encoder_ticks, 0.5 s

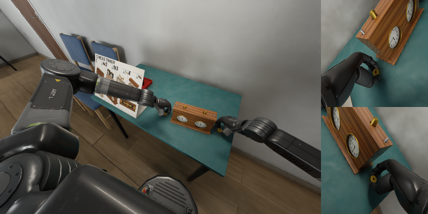R joints 64 49 -79 108 48 -52 35, 489 -150 796, 0 0 -100, 86 50 0, 17, tips 15 32 124, 23 64 125, 6 65 125, -10 40 59, -21 40 53. L joints 98 50 -124 109 47 -32 56, 482 181 796, 0 0 -100, -86 50 0, 17, tips 16 -32 124, 24 -64 125, 7 -64 124, -10 -40 59, -21 -39 54. Torso joints 261. Base. Camera 99 32 1347, 59 27 -76, 39 -92 -3
2778,2611,1145,3273,2593,1454,2450,17,15,32,124,23,64,125,6,65,125,-10,40,59,-21,40,53,3161,2619,642,3292,2579,1679,2681,17,16,-32,124,24,-64,125,7,-64,124,-10,-40,59,-21,-39,54,261,0,0,2048

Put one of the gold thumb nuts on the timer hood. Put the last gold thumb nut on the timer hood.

2811,2621,1157,3299,2631,1423,2440,2,17,50,117,23,55,122,6,56,121,-10,42,56,-21,42,51,3224,2627,633,3327,2630,1646,2682,2,17,-50,117,23,-55,122,6,-54,121,-10,-41,57,-21,-40,52,261,0,0,2048
